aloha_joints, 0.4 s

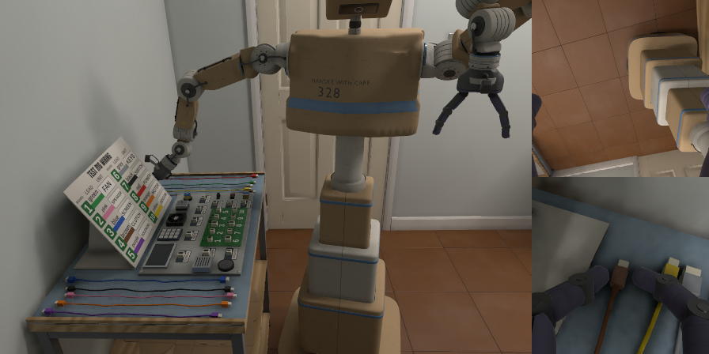R joints 15 77 -115 67 31 -35 -118, 130 -792 20, 39 -66 -64, -86 -50 0, 18, tips 0 -18 146, 0 18 147. L joints 143 35 -122 104 -83 41 -122, 360 303 416, 0 0 -100, 0 -100 0, 126, tips 0 75 146, 0 -74 147. Torso joints 660. Base. Camera 1364 98 772, -86 -26 -45, -27 96 -5
[2.498, 0.617, -2.138, 1.808, -1.452, 0.708, -2.124, 1.00, 0.000, 0.075, 0.146, 0.000, -0.074, 0.147, 0.269, 1.348, -2.004, 1.162, 0.538, -0.609, -2.060, 0.15, 0.000, -0.018, 0.146, 0.000, 0.018, 0.147, 0.660, 0.000, 0.000, 0.000]

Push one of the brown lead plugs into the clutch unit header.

[2.498, 0.614, -2.137, 1.807, -1.452, 0.709, -2.122, 1.00, 0.000, 0.075, 0.146, 0.000, -0.074, 0.147, 0.257, 1.317, -2.002, 1.119, 0.527, -0.603, -2.036, 0.13, 0.000, -0.015, 0.146, 0.000, 0.015, 0.147, 0.659, 0.000, 0.000, 0.001]
